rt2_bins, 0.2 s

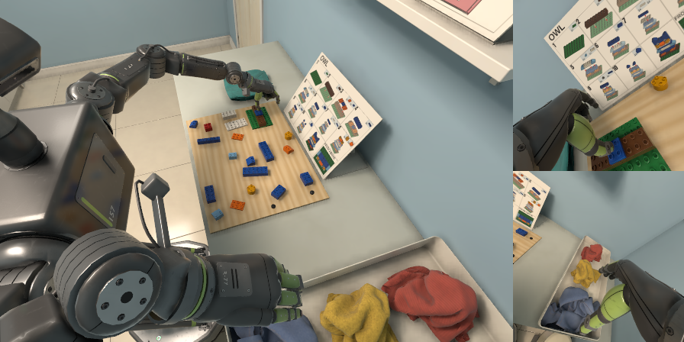R 370 -261 414, 0 0 -100, 100 0 0, 96, tips 15 -12 123, 21 106 124, 4 106 125, -13 107 122, -28 104 102. L 556 551 76, 18 1 -98, -98 -12 -18, 50, tips 15 -2 124, 15 -91 126, 7 -43 74, -10 -40 66, -21 -39 60. Base. Camera 377 -349 820, 7 59 -80, 99 -16 -3

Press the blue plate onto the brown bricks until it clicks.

0 128 128 128 128 128 128 0 128 128 128 128 128 128 128 128 128 128 128 128 128 128 128 128 129 121 128 128 128 123 128 128 128 128 128 128 128 128 128 128 128 128 128 128 128 128 128 128
